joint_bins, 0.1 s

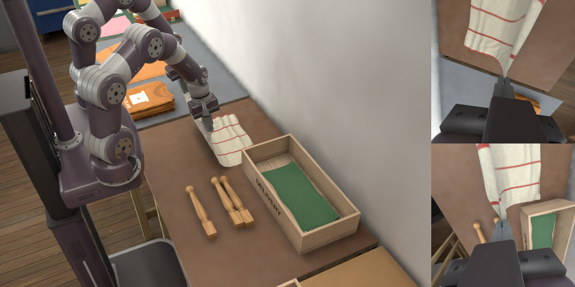R joints -31 9 51 84 -8 30 -52, 404 3 1011, 12 0 -99, 99 0 12, 3. L joints 16 7 45 100 6 22 -102, 401 276 1008, 12 0 -99, -98 -16 -12, 3. Torso joints 802. Base. Camera 67 -1070 1923, 24 71 -66, 93 -37 -6

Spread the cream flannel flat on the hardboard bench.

124 128 133 133 128 120 132 2 130 130 132 135 129 119 124 0 127 128 128 128
